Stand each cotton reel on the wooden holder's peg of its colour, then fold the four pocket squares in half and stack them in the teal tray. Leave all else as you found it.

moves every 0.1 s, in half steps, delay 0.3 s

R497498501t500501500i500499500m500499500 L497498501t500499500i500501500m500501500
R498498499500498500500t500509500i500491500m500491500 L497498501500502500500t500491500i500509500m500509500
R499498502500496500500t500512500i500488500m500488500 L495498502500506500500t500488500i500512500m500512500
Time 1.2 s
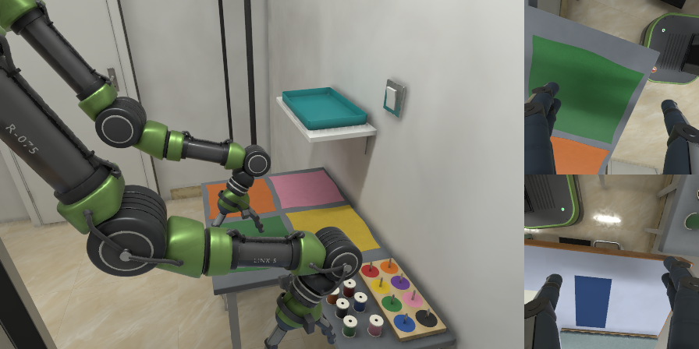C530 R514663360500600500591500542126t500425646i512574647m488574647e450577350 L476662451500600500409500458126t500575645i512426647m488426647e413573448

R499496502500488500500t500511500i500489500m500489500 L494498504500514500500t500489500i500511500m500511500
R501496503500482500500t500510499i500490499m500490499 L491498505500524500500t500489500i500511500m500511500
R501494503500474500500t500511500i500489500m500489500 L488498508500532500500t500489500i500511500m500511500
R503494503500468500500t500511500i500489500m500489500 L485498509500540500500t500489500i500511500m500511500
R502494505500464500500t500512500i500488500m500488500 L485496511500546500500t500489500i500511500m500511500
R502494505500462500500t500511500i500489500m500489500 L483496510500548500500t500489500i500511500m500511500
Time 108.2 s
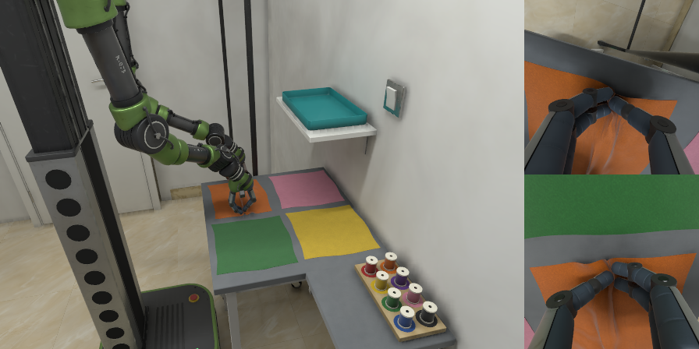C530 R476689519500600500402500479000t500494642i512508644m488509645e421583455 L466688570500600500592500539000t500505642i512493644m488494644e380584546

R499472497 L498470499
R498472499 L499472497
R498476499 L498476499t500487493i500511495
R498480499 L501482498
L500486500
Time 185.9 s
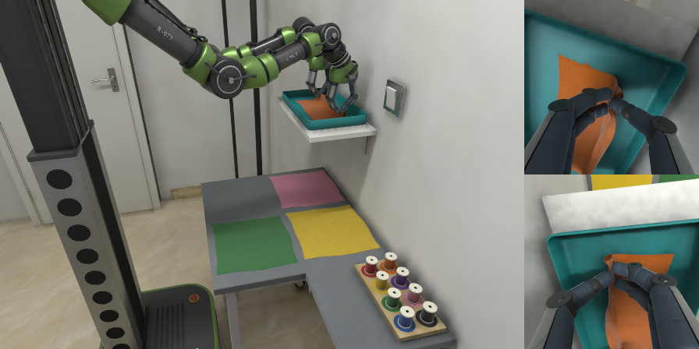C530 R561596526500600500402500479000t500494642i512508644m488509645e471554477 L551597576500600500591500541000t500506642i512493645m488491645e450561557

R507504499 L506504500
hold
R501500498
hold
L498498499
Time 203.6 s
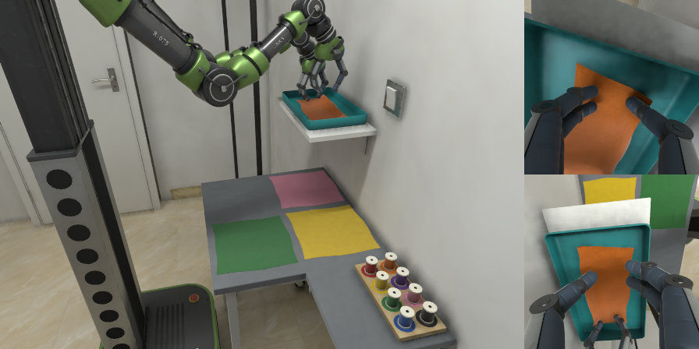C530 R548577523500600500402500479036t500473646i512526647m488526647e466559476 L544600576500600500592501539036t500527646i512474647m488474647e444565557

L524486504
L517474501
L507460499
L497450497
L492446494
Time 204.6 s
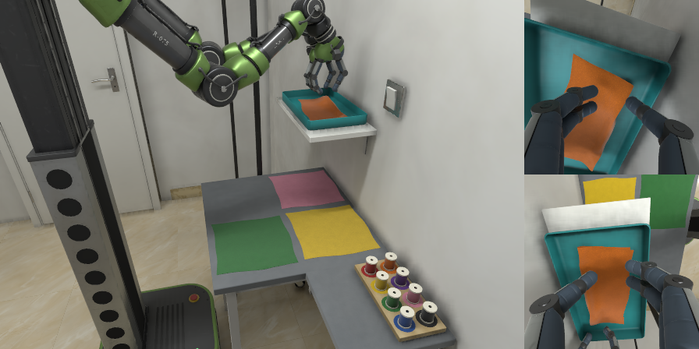C530 R548577523500600500402500479036t500473646i512526647m488526647e466559476 L550590577500600500592500539036t500527646i512474647m488474647e451559558

L444458483502496501500
L448462485500496500500
L460472487500496500500
L472480490
L483488493
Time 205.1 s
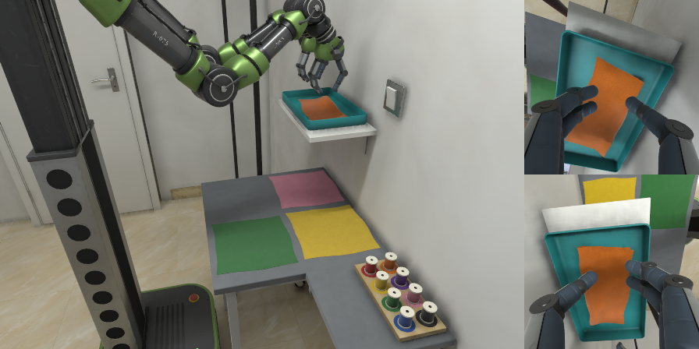C530 R548577523500600500402500479036t500473646i512526647m488526647e466559476 L542580574500600500591499541036t500527646i512474647m488474647e448562556

hold
hold
hold
R489498495i500501500m500501500 L488498497t500501500i500499500
R477498493500502500500 L476498494
R457498488 L455498488
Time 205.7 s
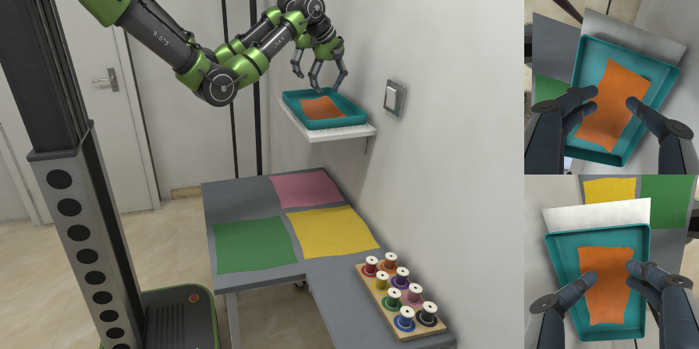C530 R548577523500600500402500479036t500473646i512526647m488526647e466559476 L537577573500600500590500543036t500527646i512474647m488474647e446564556

R435498484 L436498482
R413498479500502500500 L415498475500498500500
R399498473 L399498473
R391498471500504500500 L391498469
R387500470 L389500469
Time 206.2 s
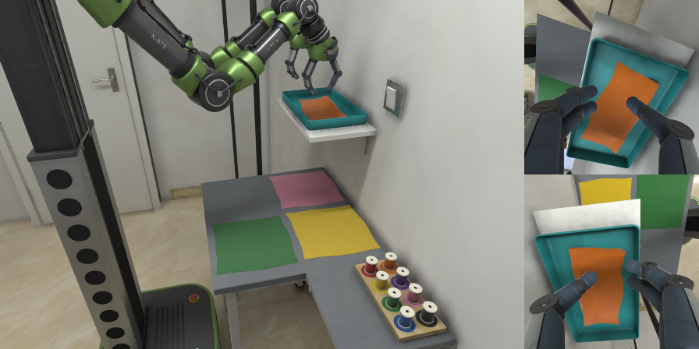C530 R542577522500600500402500479036t500473646i512526647m488526647e462562475 L531577571500600500590500543037t500528646i512474647m488474647e443567555

R388504468 L390504467
R391510465499502502500 L391510465
R399528457499504502500 L399528457
R411548449499506502500 L409546449
R428572439499506502500 L429572437499504502500
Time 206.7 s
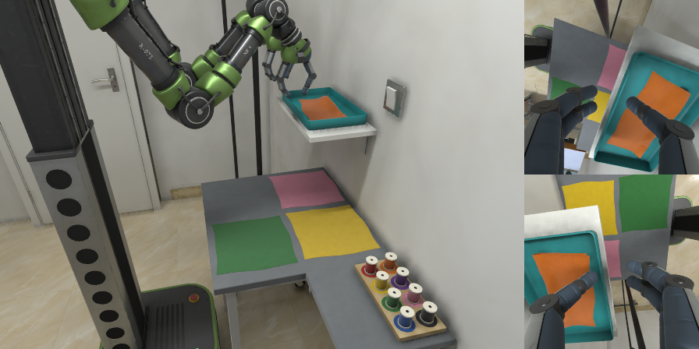C530 R521578516501600500402501481037t500473646i512527647m488526647e450571470 L510578566501600500590499543037t500528646i512473647m488474647e428575552

R448590433499506502500 L448590433
R465602429500506500500 L464602431499506502500
R474608428500506500500 L473608430500506500500
R476612429500506500500 L475612431500508500500
R476612429500508500500 L475612431
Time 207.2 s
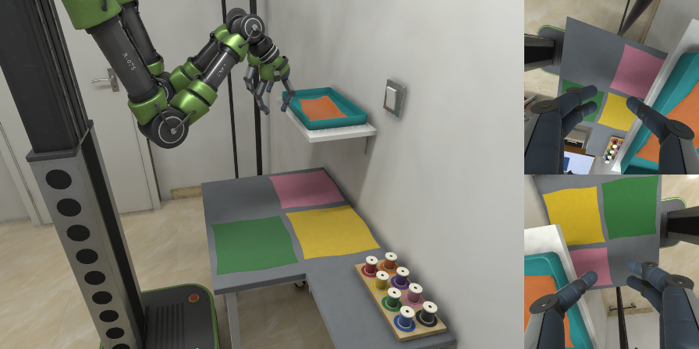C530 R506589506500600500401500485037t500473646i512527647m488526647e434580459 L495589555500600500591500542037t500528646i512473647m488474647e410582548

R475612431 L475612431500508500500
R475610431500508500500 L475610431
R475610431500506500500 L476610429498508499500
R476610429500506500500 L477610430498506499500
R478610428501506498500 L478612428498508499500
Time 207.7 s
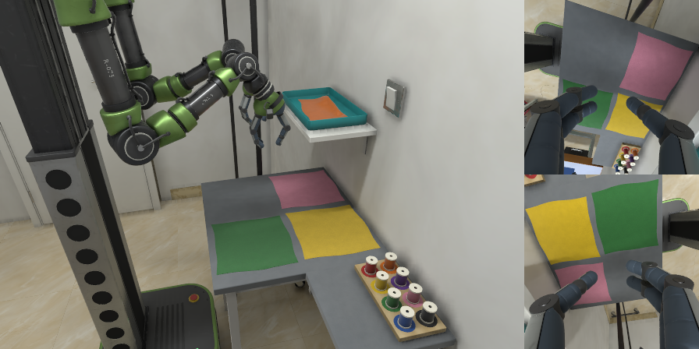C530 R502611492500600500401500489037t500473646i512527647m488526647e419584445 L491611542500600501592500538037t500528646i512473647m488474647e395584547

R476610427501506498500 L480610429501508498500
R476610427499506497500 L478610428501510498500
R477608425 L478608428501510498500
R477608425498504499500 L478608428498510499500
R477608425500506500500 L479608426498510499500
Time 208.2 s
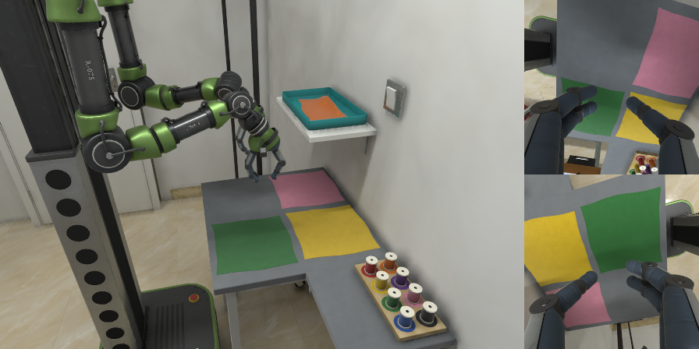C530 R498633478500600501400500493037t500473646i512527647m488526647e406584437 L487633528500600501594500533037t500528646i512473647m488474647e389584548

R477608425 L481608427498510499500
R479608426501506498500 L480608424499510497500
R477608425 L482606425499510497500
R478606428499504497500 L480606429499510497500
R481600438 L482600440
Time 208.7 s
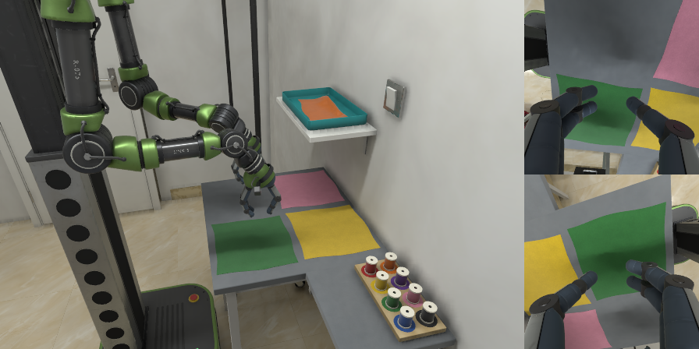C530 R494654464500600500400500497037t500473646i512527647m488526647e397583435 L484654514500600501596500527037t500528646i512473647m488474647e390584547

R485594453 L484594454498506499500
R488580471 L490580472
R493568486500500500500 L493568486
R495548496 L496548494
R498532499500498500500 L496534498500500500500
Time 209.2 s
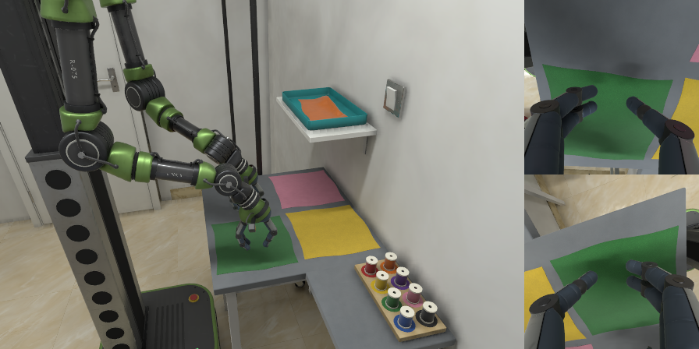C530 R491673452501600500400501499037t500473646i512527647m488526647e395582437 L481673502501600501598499522037t500528646i512473647m488474647e397584542

R498518499
L497508501
hold
hold
hold
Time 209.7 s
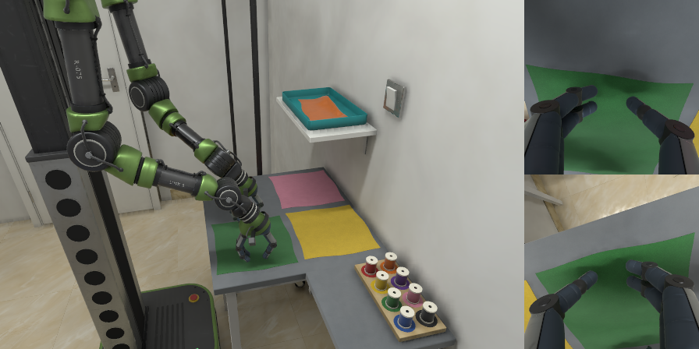C530 R490683450500600500400500498037t500473646i512527647m488526647e399583438 L480683500501600500598499521037t500528646i512473647m488474647e402583539

hold
R499498502
R498498504 L499500502
hold
hold
R499500502 L499498502
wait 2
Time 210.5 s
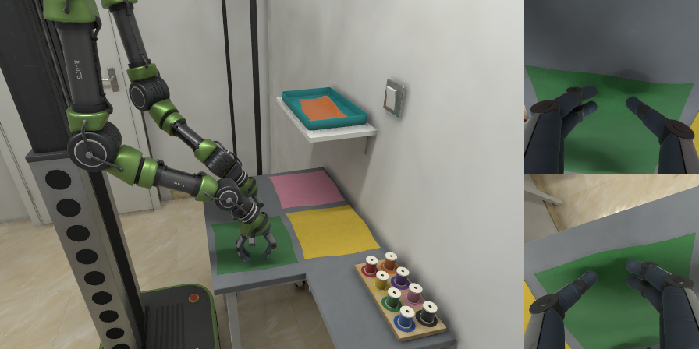C530 R490683451500600500400500498037t500473646i512527647m488526647e399583438 L480683500501600500598499521037t500528646i512473647m488474647e402583538

hold
R498500499 L497502501
R498504499 L497506501
R498510499 L497512501
R499514502 L500514500
R499516502 L500516500
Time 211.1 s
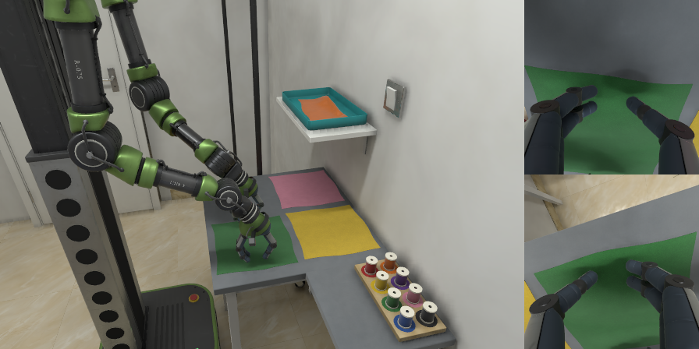C530 R490683451500600500400500498037t500473646i512527647m488526647e399583438 L480683500501600500598499521037t500528646i512473647m488474647e402583539

R499518502 L498518499
R497518501 L497518501
R496518500 L497518501
R497514501 L497516501
R498512499 L497512501
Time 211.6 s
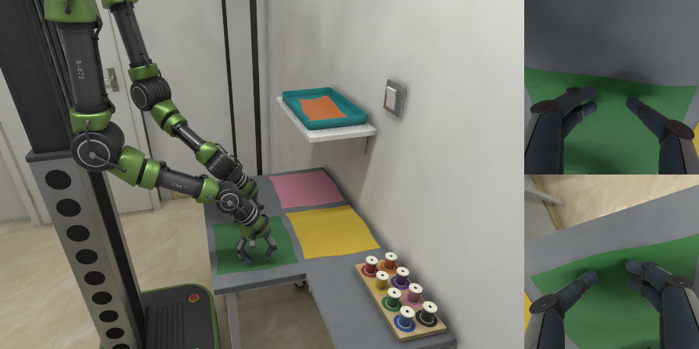C530 R491686451500600500400500498037t500473646i512527647m488526647e401583439 L481686500501600500598499521037t500528646i512473647m488474647e404582537

L497508501
Lm500499500
hold
hold
Rt500502500i500497500m500497500 Lt500499500m500499500
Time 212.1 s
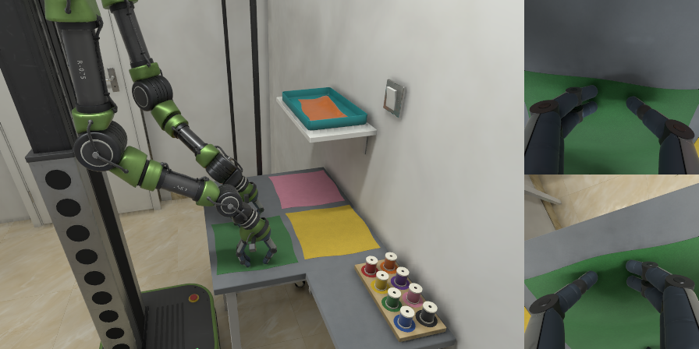C530 R490688451500600500400500498037t500473646i512527646m488527646e403583439 L480688500501600500598499521037t500528646i512474646m488475646e406582536

Rt500505499 Lt500496499i500503500m500502500
Rt500511497i500492499m500492499 Lt500497500i500502501
Rt500515495i500489497m500488497 Lt500496499i500503500m500503500
Rt500511497i500490498m500489498 Lt500492498i500507499m500506499
R502504501t500504499i500493499m500494499 Lt500490497i500509498m500508498
Rt500493504i500504502m500504502 Lt500491497i500509498m500509498
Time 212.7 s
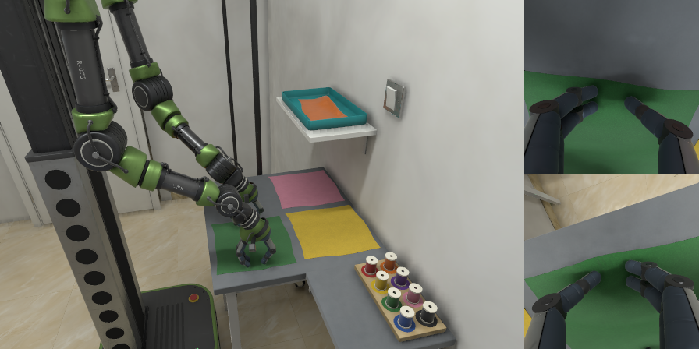C530 R490689451500600500400500498028t500480644i512525646m488525646e403584439 L480689500500600500598499521033t500525645i512474646m488475646e406582536

Rt500489504i500504503m500506503 Lt500491497i500511498m500510498
Rt500491503m500506502 Lt500495499m500505499
Rt500497501i500501502m500503502 Lt500507503i500497501m500495502
Rt500497501 Lt500509504i500499502m500494502
Rm500502501 Li500497503m500495502
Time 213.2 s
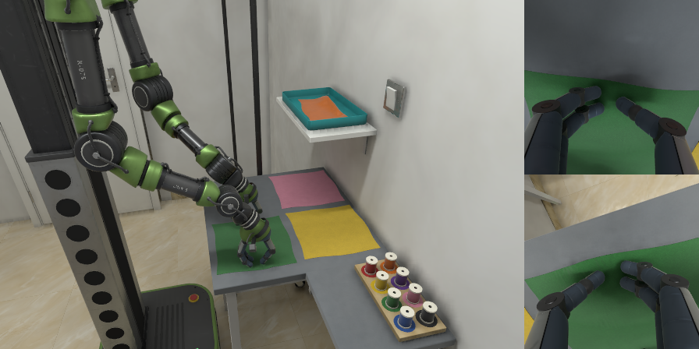C530 R490689451500600500400500498021t500482644i512520646m488518646e403584439 L480689500500600500598499521013t500513641i512480645m488485644e406582536

Rt500498501 Lm500495502
Rt500498501 Lt500505502i500497503m500496502
Rm500503501 Lt500503501m500496502
Lm500496502
Rt500497501 Li500496502
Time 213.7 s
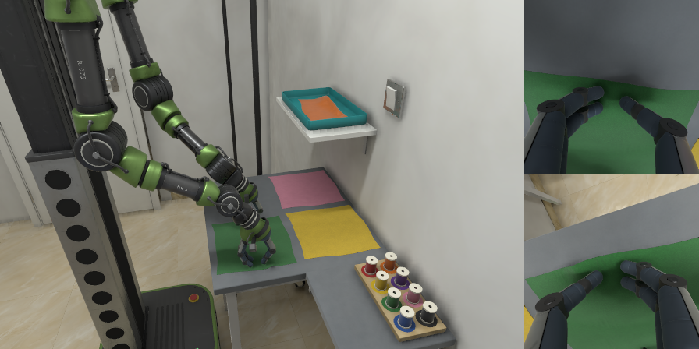C530 R490688451500600500400500498023t500480645i512520646m488519646e403584439 L481689500501600500598499521020t500519645i512482646m488482646e406582536

hold
Rt500498501m500502501 Lt500499500i500499501m500498501
Rt500503499i500498499m500498499 Lt500496499i500502500m500502500
Rt500507498i500494499m500494499 Lt500493498i500505499m500505499
Rt500510497i500492498m500492498 Lt500493498i500506499m500505499
Rt500509497 Lt500501501i500499501m500500501
Rt500511496i500489497m500490497 Lt500502501i500500501m500500501
Lt500498500i500503500m500503500
Rt500494504i500505502m500503502 Lt500499500i500501500m500501500
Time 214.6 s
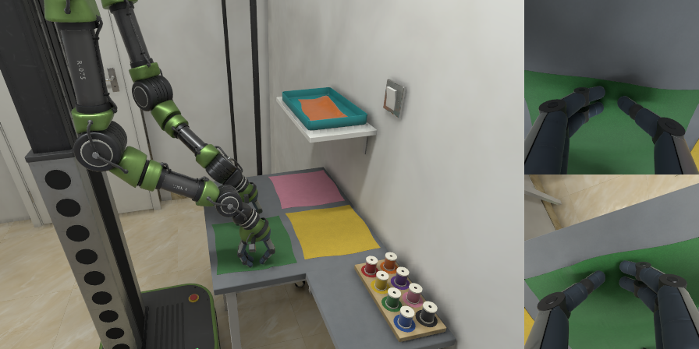C530 R490689451500600500400500498015t500485644i512518646m488516646e403584439 L480689500501600500598499521015t500515644i512483646m488483646e406582536

Rt500495503i500504502m500503502 Lt500494498i500505499m500505499
Rt500491504i500504503m500506503 Lt500499500i500502500m500502500
Rt500495502i500503503m500505502 Lt500494498i500506498m500507498
Rt500495502m500506502 Lt500490495i500511496m500511496
Rt500496502i500504503m500506502 Lt500502501i500500501m500501500
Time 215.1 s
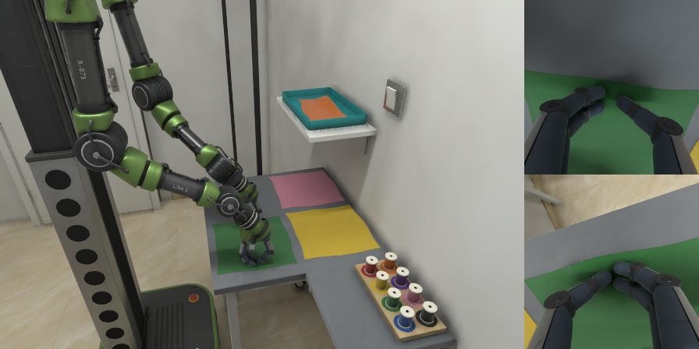C530 R491689451501600500400501498005t500489644i512512644m488510645e403584439 L480689500500600500598499521014t500514644i512483646m488483646e406582536

Rt500496502 Lt500499500i500501500m500502500
Ri500505503m500505502 Lt500508504i500496502m500495502
Rt500496501 Lt500501501i500499501m500499501
Rt500504501i500497501m500497501 Lt500494498i500505499m500505499
Rt500504500i500496500m500496500 Lt500486493i500511496m500511496
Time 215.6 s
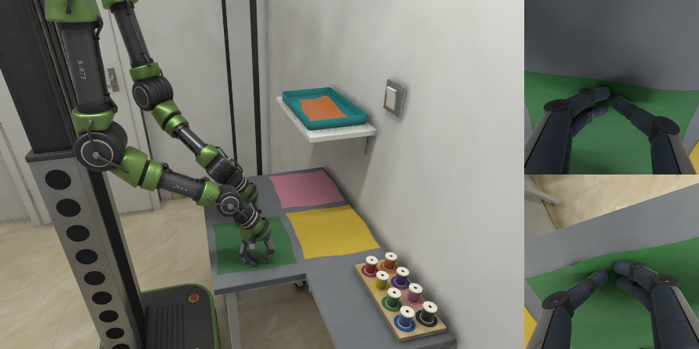C530 R491689451501600500400501498009t500486645i512512646m488513646e403584439 L480689500501600500598499521005t500510643i512489645m488488645e406582536

Rt500505500i500495500m500495500 Lt500484492i500512495m500513495
Rt500506500i500494500m500494500 Lt500488494i500510496m500511496
Rt500506500i500499500 Li500508497
Rt500506500m500499500 Lt500507506i500497504m500497504
Rt500507499 Li500498504m500498504
Rt500506497i500495498m500493497 Lt500504505i500499503m500499503
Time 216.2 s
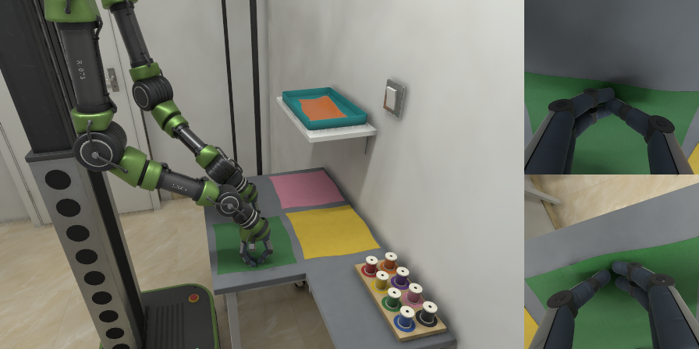C530 R490688451500600500400500498003t500491646i512509647m488511647e402584439 L480689500501600500598499521000t500501639i512495643m488495643e406582536

Rt500512493i500489496m500486495 Lt500499502i500501502m500502502
Rt500518489i500484493m500480492 Lt500497501i500503501m500503501
Rt500518489i500484493m500483493 Lt500496500i500504500m500504500
Lt500496500i500505500m500505500
Ri500486494 Lt500491496i500507497m500507497
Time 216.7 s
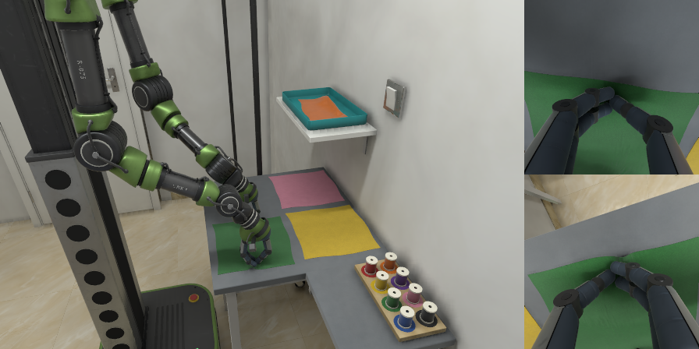C530 R490688451500600500400500498000t500496645i512507646m488511647e403584439 L481689500501600500598499521000t500506645i512495646m488495646e406582536

Rt500514491 Lt500483491i500513494m500513494
Lt500478486i500518490m500518490
Li500517491m500517491
hold
R500500500 L500500500t500481489
